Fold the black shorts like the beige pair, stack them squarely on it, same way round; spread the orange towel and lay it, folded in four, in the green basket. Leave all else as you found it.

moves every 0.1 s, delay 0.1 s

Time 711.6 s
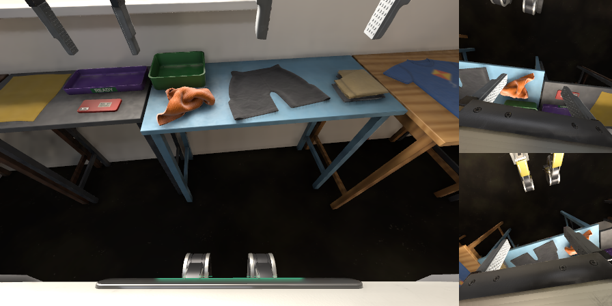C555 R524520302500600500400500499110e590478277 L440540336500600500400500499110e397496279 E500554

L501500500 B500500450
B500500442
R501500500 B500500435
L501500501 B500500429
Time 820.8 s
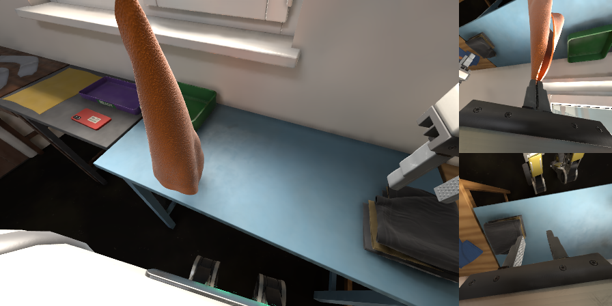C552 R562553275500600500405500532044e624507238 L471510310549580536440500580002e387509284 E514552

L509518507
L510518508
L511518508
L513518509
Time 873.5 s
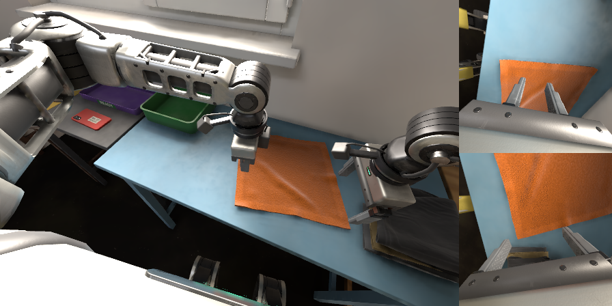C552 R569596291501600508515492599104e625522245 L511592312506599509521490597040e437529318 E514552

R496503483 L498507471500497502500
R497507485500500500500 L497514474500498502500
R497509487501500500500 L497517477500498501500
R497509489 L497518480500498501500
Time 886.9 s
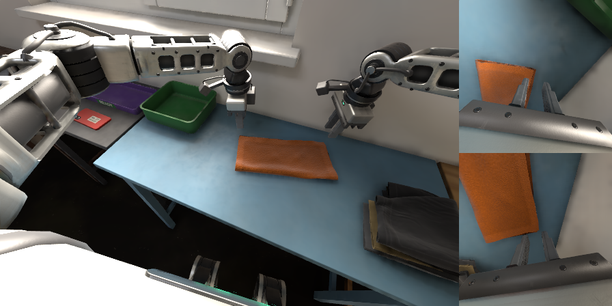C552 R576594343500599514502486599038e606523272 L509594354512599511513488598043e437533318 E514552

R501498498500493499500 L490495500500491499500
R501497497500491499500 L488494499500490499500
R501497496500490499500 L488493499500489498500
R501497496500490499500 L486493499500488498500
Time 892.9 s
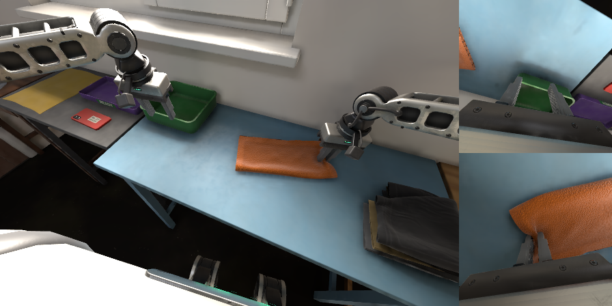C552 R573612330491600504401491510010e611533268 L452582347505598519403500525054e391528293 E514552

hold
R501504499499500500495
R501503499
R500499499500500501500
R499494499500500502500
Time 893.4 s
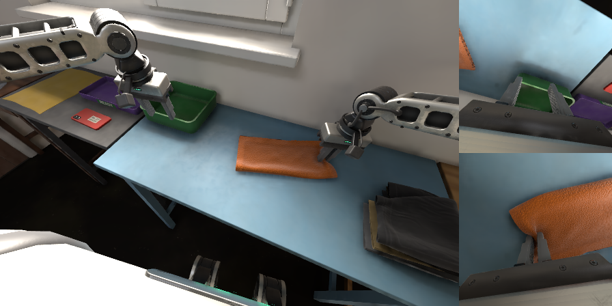C552 R573612330491600504401491510009e610533268 L452582347505598519403500525054e391528293 E514552

R498490499500500503500
R496487500500500503500
R494486501500500502500e501492499
R492486501500500502500e499490502
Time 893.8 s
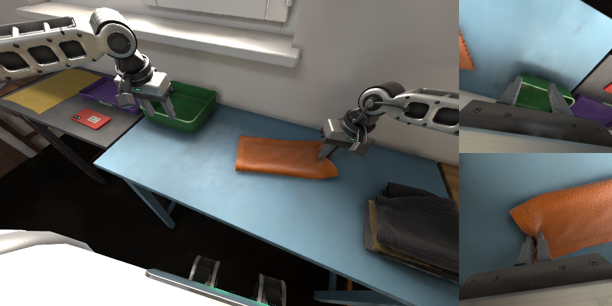C552 R572608330487599504401487510008e612532267 L452582347505598519403500525054e391528293 E514552

R490486501e499491501
R489486501
R488487502
R487487502500500499500
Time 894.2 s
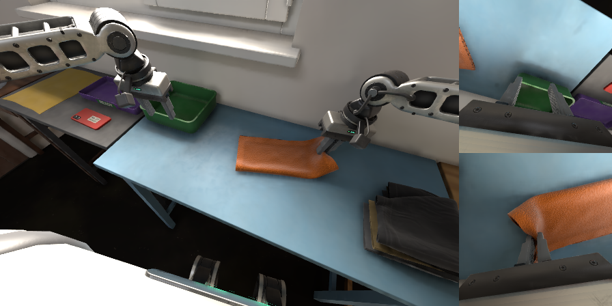C552 R568602330485599504402485510008e611528268 L452582347505598519403500525054e391528293 E514552

R485488502500500498500
R484488502500500498500
R485488502500500498500
R485489501500500498500
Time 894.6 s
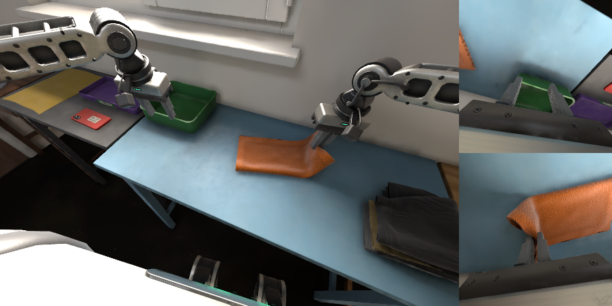C552 R562597331487599504401487510008e608525270 L452582347505598519403500525054e391528293 E514552

R484490501499500497500
R484491502499500496500
R485491502500500497500
R486492502500500497500
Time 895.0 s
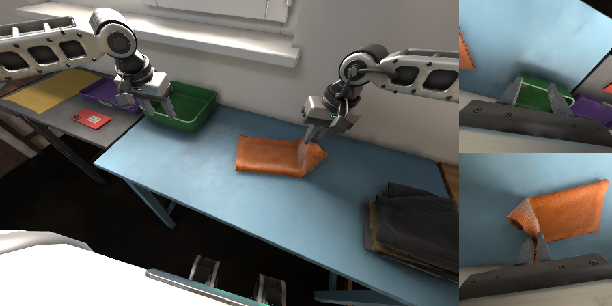C552 R555592332492600503401492510008e604523274 L452582347505598519403500525054e391528293 E514552

R486492502500500497500
R486493502500500497500
R487494501499500497500
R488495501499500497500
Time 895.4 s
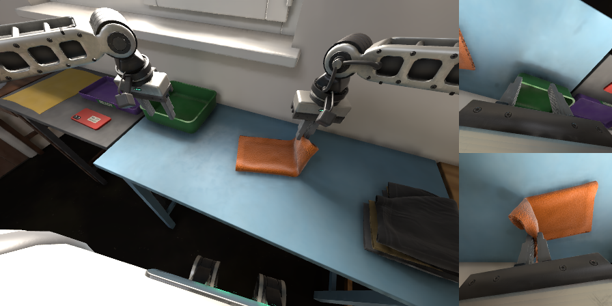C552 R549589332496600504401496510008e599520278 L452582347505598519403500525054e391528293 E514552

R488496501500500498500
R490497501500500498500
R494498501
hold
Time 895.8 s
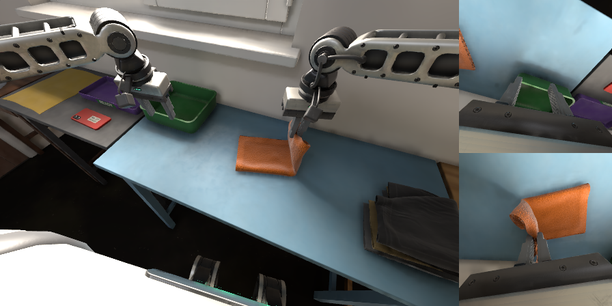C552 R545587333500600503401500510008e595519281 L452582347505598519403500525054e391528293 E514552

hold
hold
hold
hold
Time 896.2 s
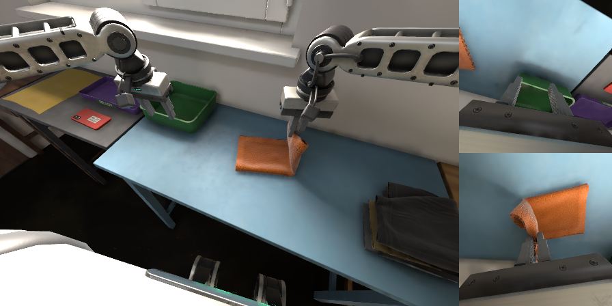C552 R544587333500600503401500510008e594519281 L452582347505598519403500525054e391528293 E514552

hold
hold
hold
hold
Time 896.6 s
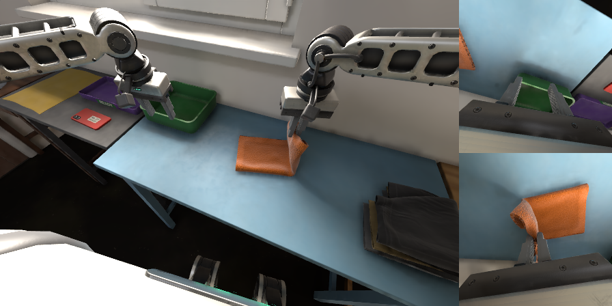C552 R544587333500600503401500510008e594519281 L452582347505598519403500525054e391528293 E514552

hold
R495500500500501498500
R489501501500501497500
R486502502499501495500
R485503502499501495500
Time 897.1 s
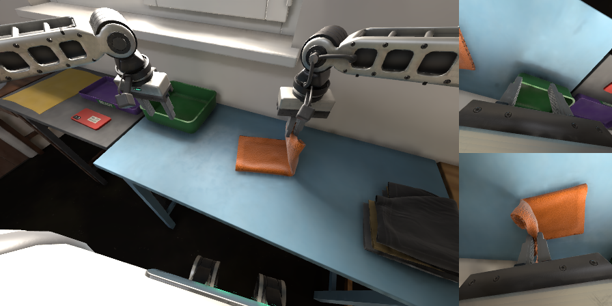C552 R541587333503600503401503511008e590519283 L452582347505598519403500525054e391528293 E514552

R484504502499501495500
R483504502500501494500
R483506502500501493500
R482507502499500493500
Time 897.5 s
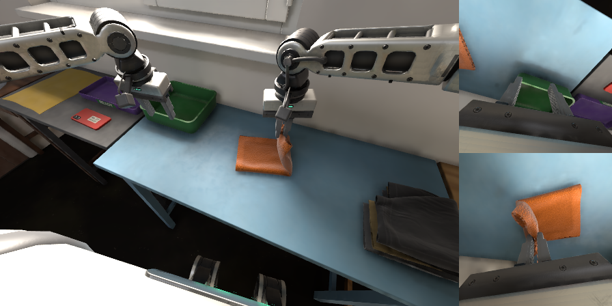C552 R535589334511599501401510512008e583519287 L452582347505598519403500525054e391528293 E514552

R483509502499500493500
R483511502499500493500
R483513502499500493500
R483514502499500493500
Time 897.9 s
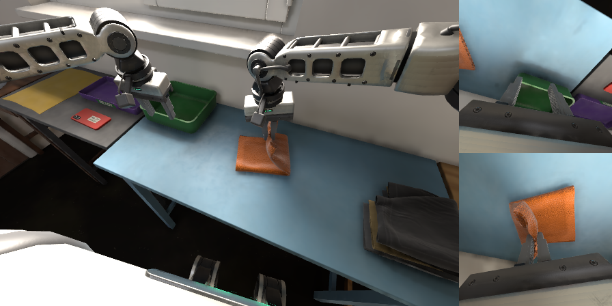C552 R528592335521598500403521513008e571521291 L452582347505598519403500525054e391528293 E514552

R484514503500500494500
R485514502500500495500
R486513502499500495500
R486513502499500495500
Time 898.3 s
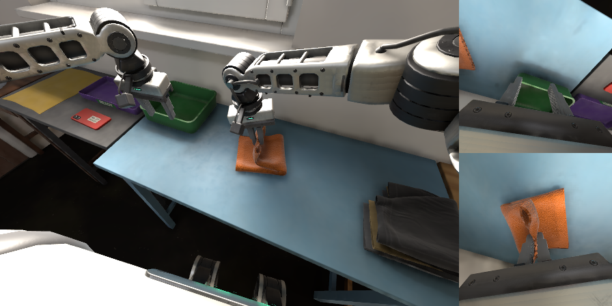C552 R521598336530595499405530512008e558525292 L452582347505598519403500525054e391528293 E514552

R488513502500500496500
R489512501500500497500
R491511501500500498500
R492510501500500498500
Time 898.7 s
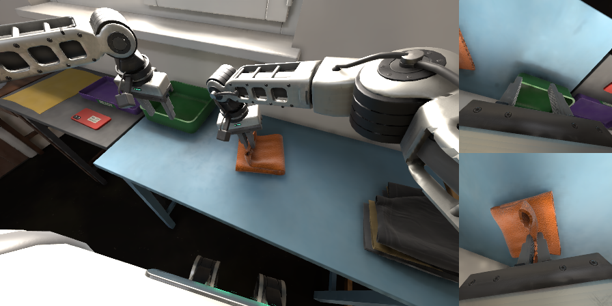C552 R516604336536593498407536512008e548530292 L452582347505598519403500525054e391528293 E514552

R496506501
hold
hold
hold
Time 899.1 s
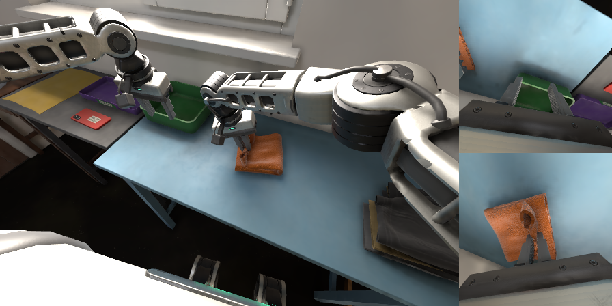C552 R514607336537593498408537512008e544533291 L452582347505598519403500525054e391528293 E514552

R500500500500500500522
hold
hold
hold
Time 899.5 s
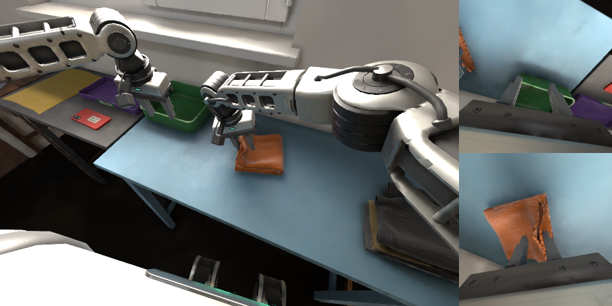C552 R514606336537593498408537512030e544533292 L452582347505598519403500525054e391528293 E514552

hold
hold
R499500500500500501500
R497500501500500503500
R495500501501500505500
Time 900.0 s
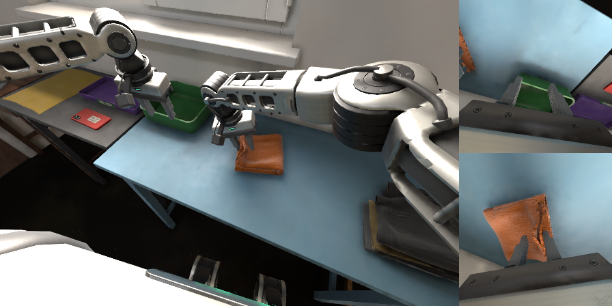C552 R513607336536593498408536512030e544533292 L452582347505598519403500525054e391528293 E514552

R493501501501500507500
R492501501501500508500
R491501501501500508500
R490501502501500509500
